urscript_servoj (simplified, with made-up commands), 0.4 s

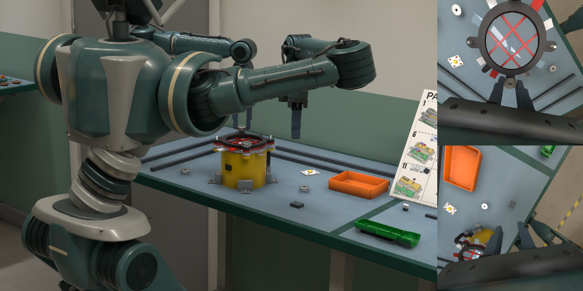R joints 122 62 -113 123 -75 87 112, 367 -252 192, 0 0 -100, -82 -58 0, 32. L joints 97 12 -95 82 97 -88 103, 476 0 145, 0 1 -100, -54 84 1, 25. Torso joints 356. Base. Camera -1089 -1207 659, 74 61 -28, 64 -77 1
right: servoj([2.1322, 1.0896, -1.9718, 2.1510, -1.3040, 1.5182, 1.9589])
right: rq_move(181)
left: servoj([1.6859, 0.2049, -1.6554, 1.4356, 1.6874, -1.5353, 1.7893])
left: rq_move(198)
set_torso([0.356])
set_base([0.000, 0.000, 0.0000])

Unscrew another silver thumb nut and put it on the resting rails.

right: servoj([2.1332, 1.0899, -1.9714, 2.1511, -1.3036, 1.5187, 1.9589])
left: servoj([1.7113, 0.2085, -1.6815, 1.4455, 1.7092, -1.5101, 2.7471])
left: rq_move(205)
set_base([0.000, 0.000, 0.0003])
